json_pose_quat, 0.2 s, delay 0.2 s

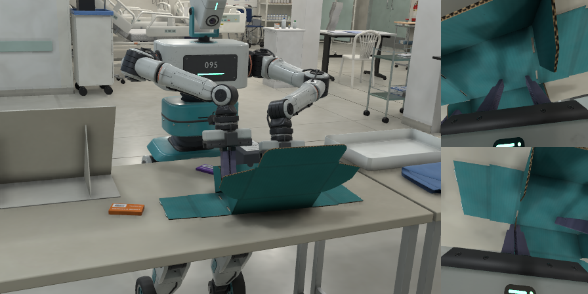R 639 -124 67, 26 -2 -97, 6 100 0, 3. L 635 50 18, 38 -9 -92, 23 97 0, 61. Base. Camera 1892 -666 607, -89 36 -29, 37 93 3
{"right": {"position": [0.639, -0.124, 0.067], "rotation": [0.130, 0.032, 0.991, -0.004], "gripper": 0.003}, "left": {"position": [0.635, 0.050, 0.018], "rotation": [0.198, 0.116, 0.973, -0.024], "gripper": 0.061}, "base": [0.000, 0.000, 0.000]}

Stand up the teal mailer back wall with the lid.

{"right": {"position": [0.621, -0.122, 0.043], "rotation": [0.113, 0.024, 0.993, -0.001], "gripper": 0.004}, "left": {"position": [0.634, 0.054, -0.002], "rotation": [0.188, 0.110, 0.976, -0.021], "gripper": 0.062}}
